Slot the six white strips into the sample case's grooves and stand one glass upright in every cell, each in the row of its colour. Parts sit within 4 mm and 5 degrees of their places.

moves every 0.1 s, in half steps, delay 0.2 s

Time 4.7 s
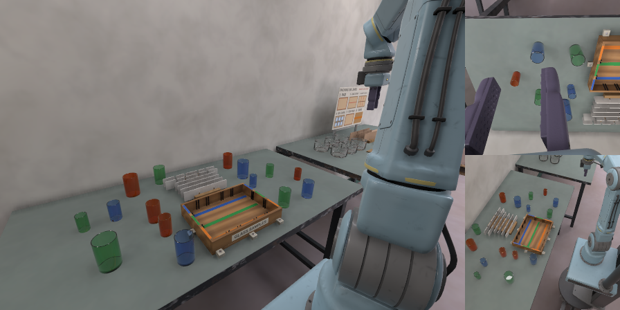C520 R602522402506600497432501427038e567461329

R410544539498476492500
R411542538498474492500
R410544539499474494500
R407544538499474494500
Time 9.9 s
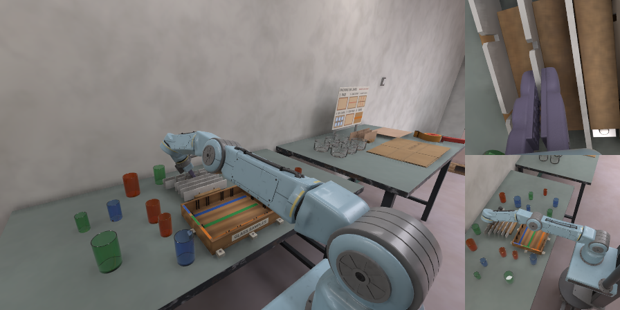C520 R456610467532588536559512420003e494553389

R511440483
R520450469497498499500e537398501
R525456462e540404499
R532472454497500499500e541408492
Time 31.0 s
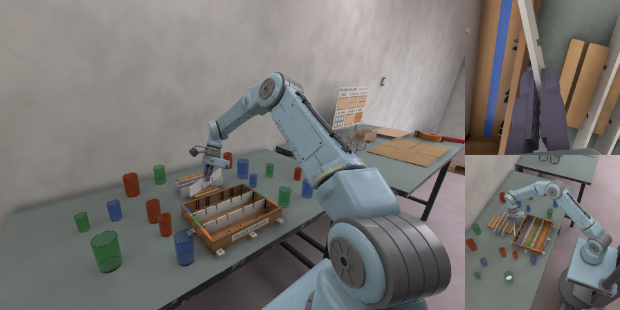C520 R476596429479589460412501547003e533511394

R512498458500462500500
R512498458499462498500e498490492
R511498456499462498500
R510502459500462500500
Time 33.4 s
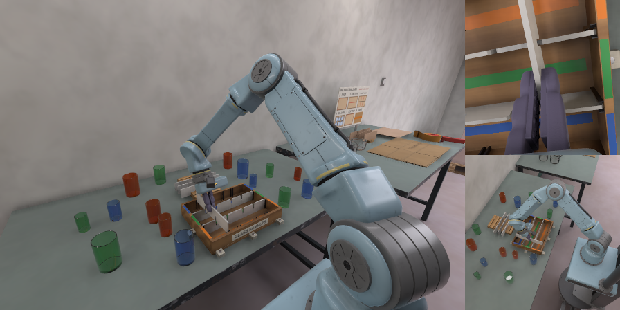C520 R486604392528589463419501442003e526502385

R500530500
R498516501
R500506500
hold
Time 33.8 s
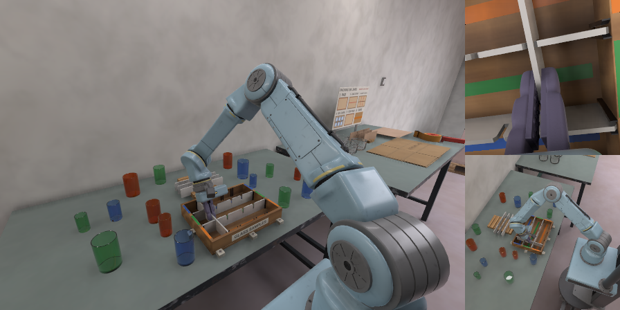C520 R485612392528589463419501442003e523507388

hold
R500504500501500502510
R500504500501500502507
hold
hold
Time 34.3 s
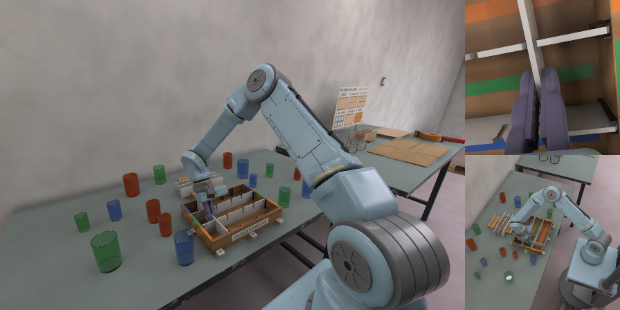C520 R485612392527589463419501442007e523507388

R500490500
R497474499
R496462500500502500500
R494460506500508500500e514482493
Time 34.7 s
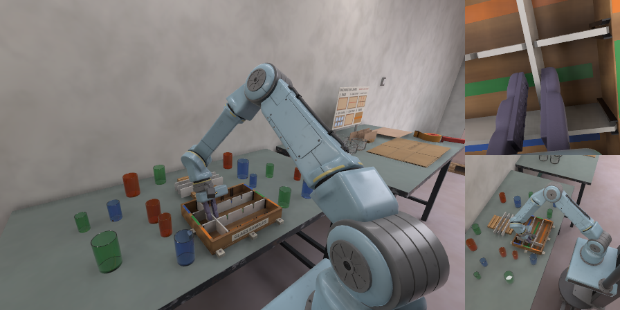C520 R485611392527589464419501442013e524507388

R492466520500518500500
R489476535500530500500
R486484546500536500500
R485490549498538501500
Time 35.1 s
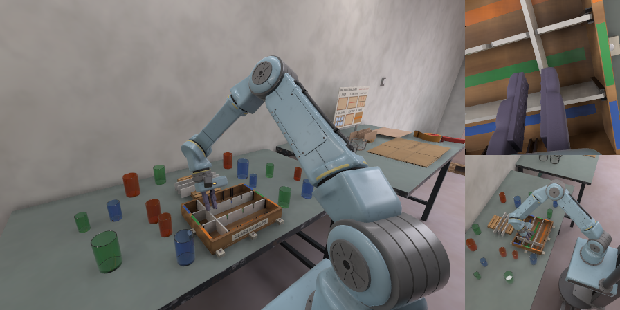C520 R484603394523589461413501450013e526503387

R485494549498538501500
R485496549500538500500
R486498546500538500500
R487500543500538500500
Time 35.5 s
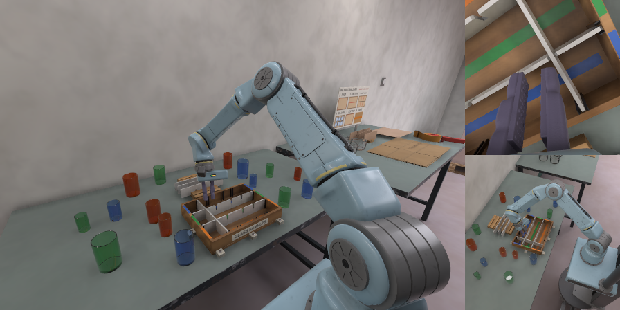C520 R480601405511589456403501477013e528506389

R487500543500538500500
R485498544500538500500
R488500545500538500500
R488500545500538500500e512520514
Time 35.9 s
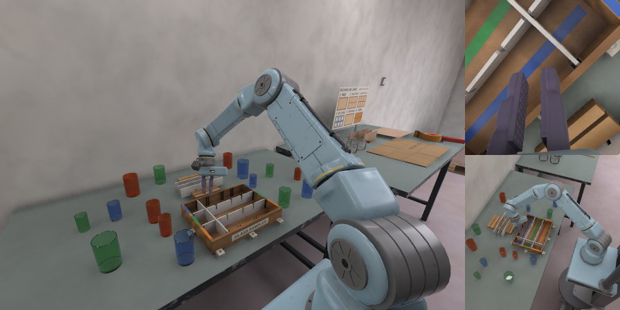C520 R478601414500589455400501502013e529509392

R486500546501538502500e510520515
R486502546501538502500
R485500544500538500500
R486500546498538501500
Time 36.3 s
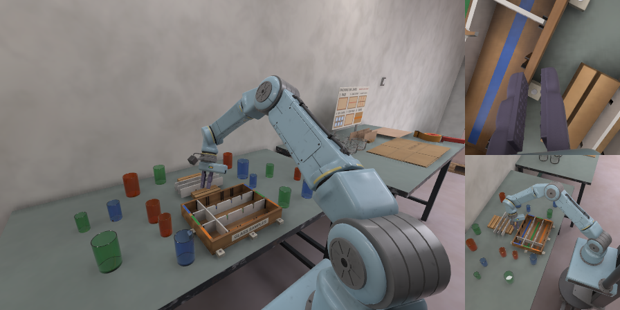C520 R474601425485589458406501534013e531514395

R485502549500538500500
R486504550500538500500
R484504551501538502500
R486508555501538502500
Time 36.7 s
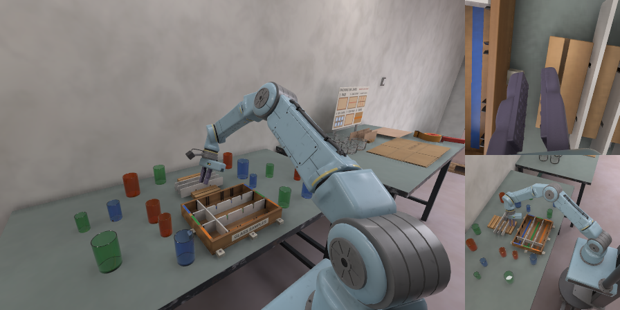C520 R471601435474590464420501560013e530517397

R489510547500532500500
R491514534500524500500
R494512523500516500500
hold
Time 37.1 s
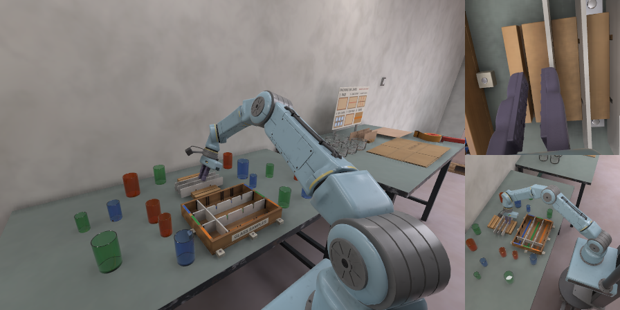C520 R469603445466589471436501577013e529523399

hold
hold
hold
hold
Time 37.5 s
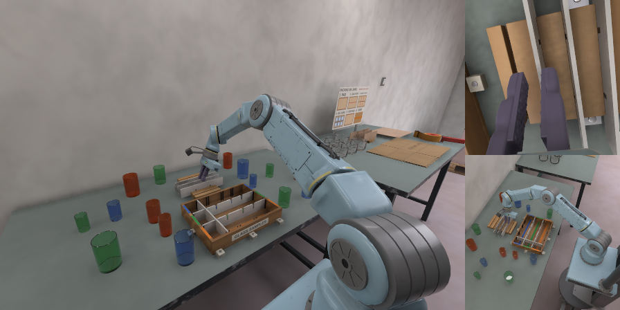C520 R468604448464589474442501581013e528525399

R500512500
R500526500503500501500
R500530500
R501526497
R501526497
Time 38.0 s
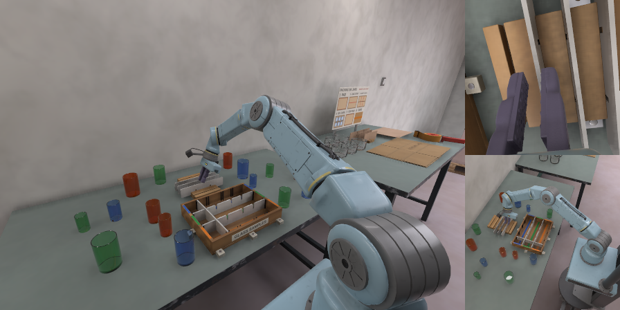C520 R468607448464590474442500581013e528526400

R502524499
hold
R500504500
R500500500500500500487
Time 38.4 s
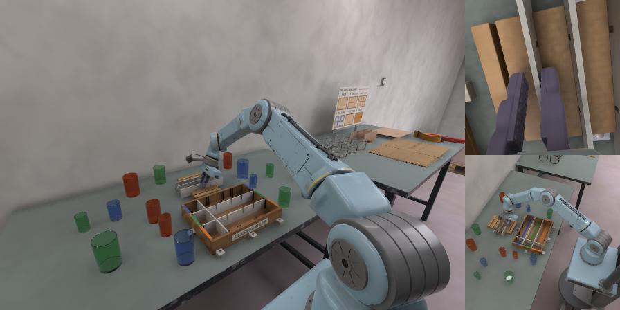C520 R468613448464590474442499581013e528529401

hold
hold
hold
R500498500
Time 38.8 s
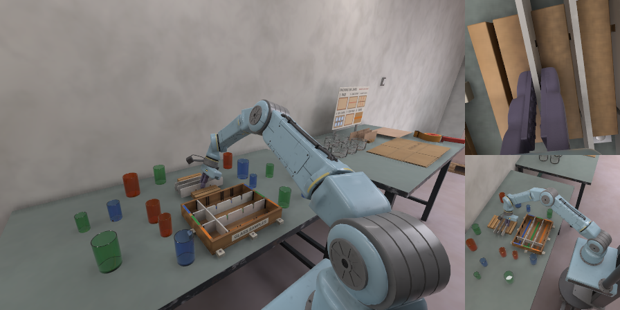C520 R468613448464590475442499581006e528529401

R500486500
R500472500
R502462499500494500500
R503460496500486500500
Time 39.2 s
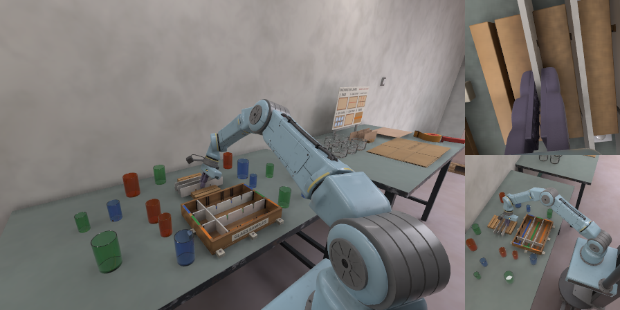C520 R468613447464590474442500581003e528528401

R508458485500476500500
R514458470500468500500
R518464461500464500500e514472493
R520474457499462498500
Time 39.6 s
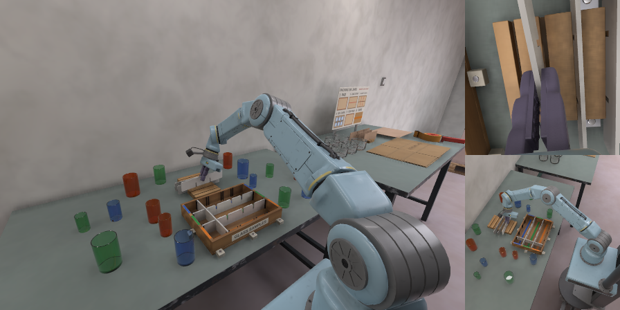C520 R469605447466590472436499577003e528524399

R522482457499462498500
R521486455500462500500
R522492457500462500500
R522494457499462498500
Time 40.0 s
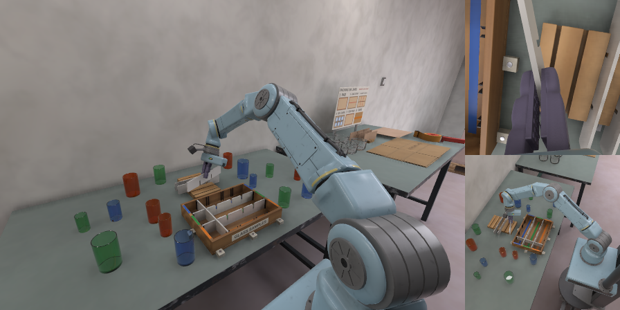C520 R473597437477590463415500553003e531517397

R522496457499462498500
R520496457500462500500
R521500459500462500500
R523500458499462498500
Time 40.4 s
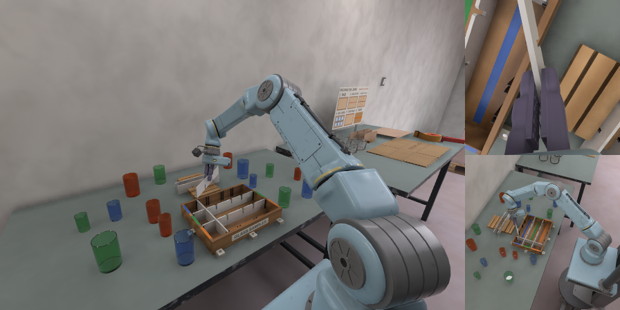C520 R478595427489590457404500526003e532512394

R523500458499462498500
R521500459500462500500
R522500457500462500500
R522502457500462500500e505480488
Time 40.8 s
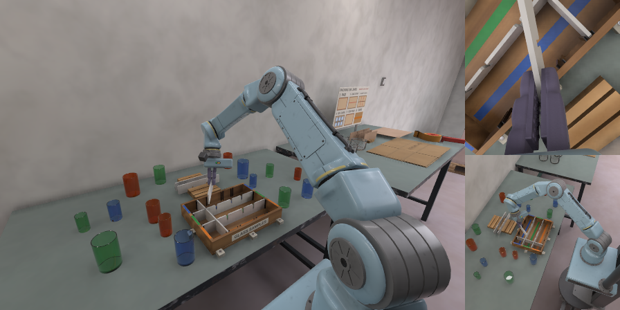C520 R483595419500589455400501501003e532507391

R522502457500462500500e505480488
R524504456499462498500e502480487
R525506453499464498500
R524510456500466500500
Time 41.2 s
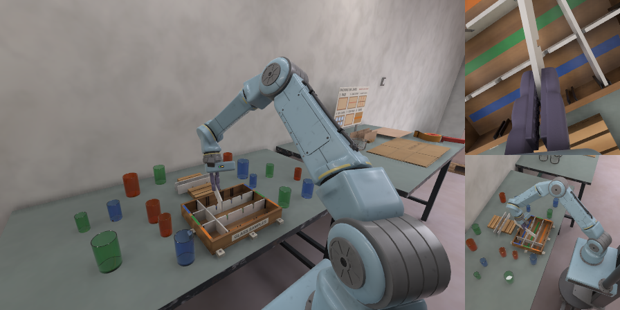C520 R488596409514589457405500469003e533502389

R520512465500472500500
R512512476502480499500
R505508488502488499500
hold
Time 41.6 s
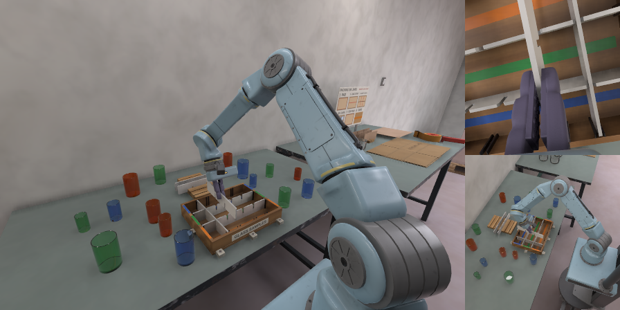C520 R493597399525589462416500446003e533498386

hold
R500512500498502501500
R502524499
R502526499
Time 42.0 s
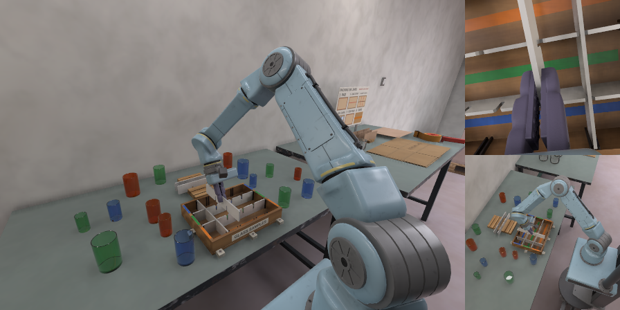C520 R494598398528589464419501441003e533498385

R500524500
R500534500
R500544500
R500540500
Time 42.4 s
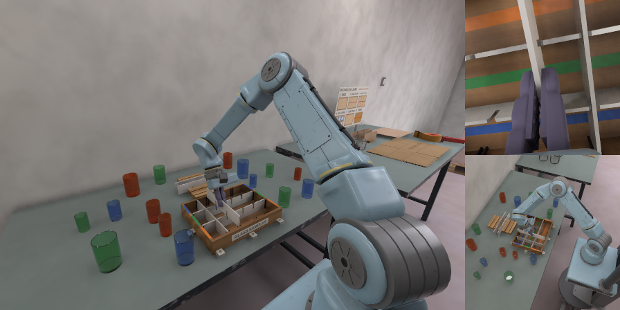C520 R494604397527589463419500442003e532501387

R500530500
R498516501
R500506500
hold
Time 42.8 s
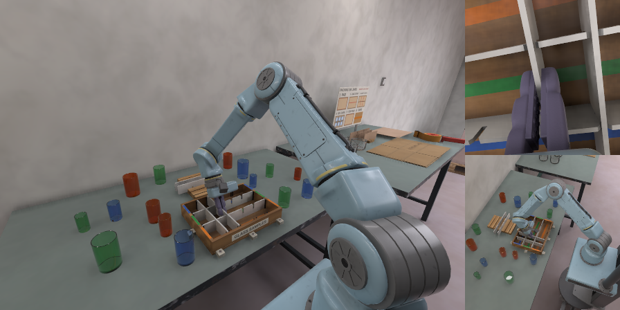C520 R494612397527589463419500442003e530506390

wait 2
R500502500498500501510
R500502500498500501507
R500502500500500500500
R500500500
